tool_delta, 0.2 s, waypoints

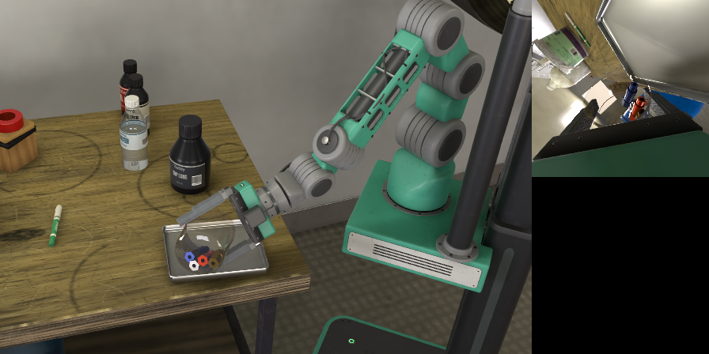R -76 921 1050, -83 37 -41, 49 84 -23, 97. Camera 1005, 4 58 81, 100 -6 0

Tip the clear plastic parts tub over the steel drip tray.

R505501499501499511490
